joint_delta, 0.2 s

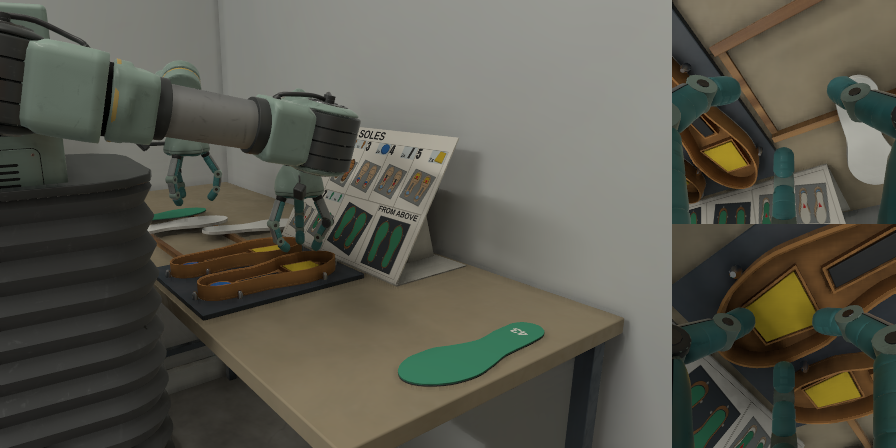R joints 77 7 -83 83 -142 115 93, 503 32 875, 0 -1 -100, -56 83 -1, 47, tips 0 -32 146, 27 16 146, -27 16 147. L joints 67 65 -63 128 -138 124 116, 380 313 929, 1 -1 -100, -16 99 -1, 70, tips 0 43 147, 37 -21 147, -37 -21 147. Torso joints 354. Base. Camera 42 -866 1176, 50 83 -26, 86 -52 -1

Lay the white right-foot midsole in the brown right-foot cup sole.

R501511501516501504503504t500496500i504502500m496503500 L502499496484500494479501t500500500i500500500m499500500 B500500500
